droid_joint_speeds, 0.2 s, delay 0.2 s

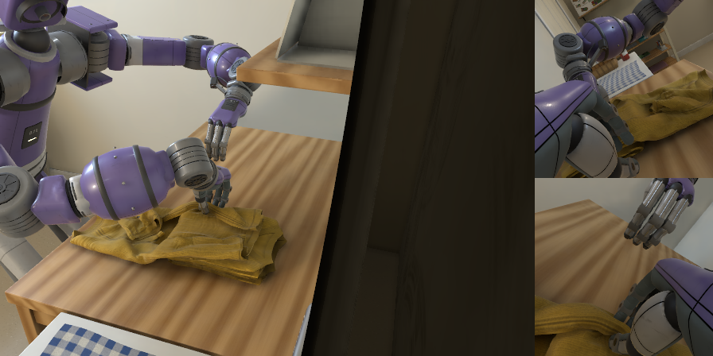R joints 97 26 -60 78 102 -76 -50, 536 0 64, -11 14 -98, -7 99 15, 10, tips 15 34 124, 21 59 125, 4 58 126, -13 56 122. L joints 107 61 -76 103 127 -57 -52, 483 129 122, -6 -31 -95, -16 94 -30, 17, tips 15 -31 124, 21 -62 125, 4 -63 126, -12 -63 122. Torso joints 325. Base. Camera 955 -708 592, -32 81 -49, 92 38 3

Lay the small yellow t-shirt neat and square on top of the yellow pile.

[0.01, 0.09, -0.05, 0.00, 0.24, 0.11, -0.15, 1.00, 0.000, 0.011, -0.003, 0.000, -0.016, -0.003, 0.000, -0.019, -0.003, 0.005, -0.016, -0.004, 0.02, 0.01, 0.01, 0.01, 0.00, -0.01, 0.01, 0.83, 0.000, 0.000, 0.000, 0.000, 0.000, 0.000, 0.000, 0.000, 0.000, 0.000, 0.000, 0.000, -0.007, 0.000, 0.000, 0.00]
